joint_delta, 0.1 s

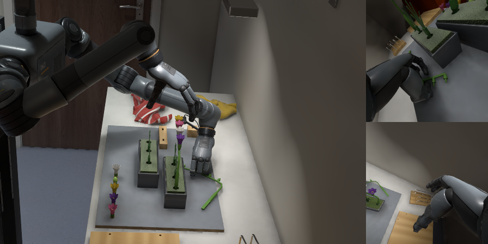R joints 73 80 -37 98 -99 88 -146, 560 -231 441, 0 0 -100, 100 0 0, 96, tips 17 -13 122, 29 106 123, 6 107 125, -18 107 121. L joints 40 28 -31 70 77 -75 -63, 617 122 14, 0 -3 -100, -7 100 -3, 9, tips 17 -28 108, 25 -63 109, 6 -44 75, -13 -40 66. Torso joints 725. Base. Camera 752 -1475 1092, -11 87 -48, 98 18 9

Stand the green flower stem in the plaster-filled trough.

L501498499495500502497501t500500500i500500500m500500500r500500500 B500500500
